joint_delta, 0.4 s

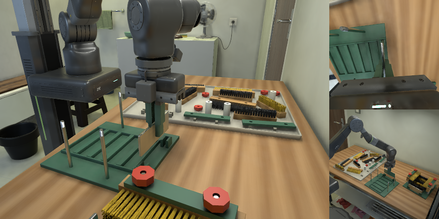R joints 34 58 64 0 58 -117, 537 -400 79, 0 0 -100, 99 -11 0, 5. Torso joints 434. Base. Camera 693 -799 301, -30 88 -38, 95 32 -1

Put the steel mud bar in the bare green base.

R503511492500497485495
